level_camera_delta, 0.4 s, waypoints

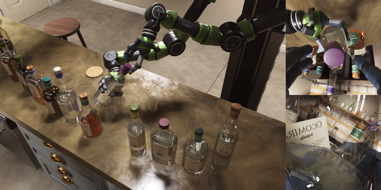R -190 808 856, -19 -16 -97, -77 -58 25, 24, tips 0 -19 141, 12 21 143, -12 22 143. L -89 691 907, -59 80 -6, 23 10 -97, 67, tips 0 42 146, 12 -41 147, -12 -41 147. Camera 959, -3 70 72, 100 4 0

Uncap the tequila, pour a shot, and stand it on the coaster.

R501498499501501500486t500520493i500482495m500481495 L491512499500500501486t500493500i500508500m500508500
